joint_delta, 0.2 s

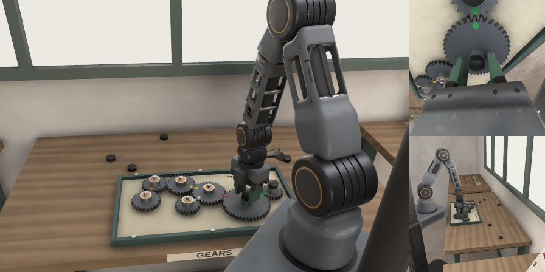R joints 31 26 141 2 14 70, 301 -144 61, 0 1 -100, -98 22 0, 42. Torso joints 579. Base. Camera -56 577 710, 50 -70 -51, -81 -59 2

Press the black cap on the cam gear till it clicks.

R496464508476524527460
